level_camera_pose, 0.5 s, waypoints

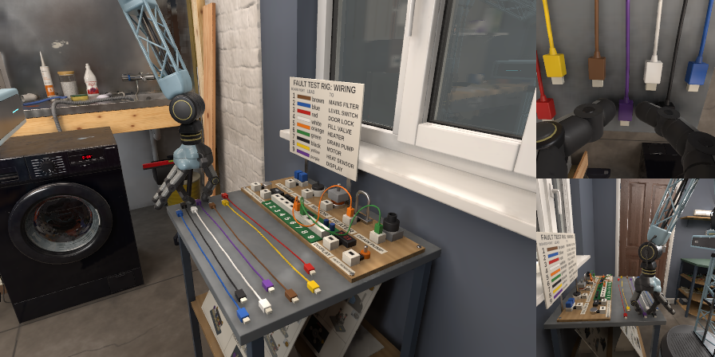R -230 419 934, 0 100 0, -88 0 -47, 20, tips 0 -23 176, 30 125 157, 0 20 178, -30 122 160. Base. Camera 447, -1 36 93, 100 2 0
R442605484500600500412500453020t500500500i500500500m500500500r500500500 B500500500

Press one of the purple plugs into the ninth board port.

R442606483500600500412500453012t500505500i500500501m500495500r500503497
